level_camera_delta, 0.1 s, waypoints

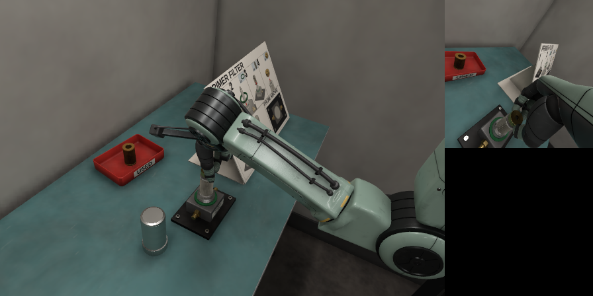R 11 490 523, 0 100 0, 18 0 98, 17, tips 11 38 147, 31 76 149, 6 71 148, -13 52 67. Camera 636, 5 63 78, 100 -9 0

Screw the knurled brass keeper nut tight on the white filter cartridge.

R497499500500532500483t519539483i496477491m501486494r500500500
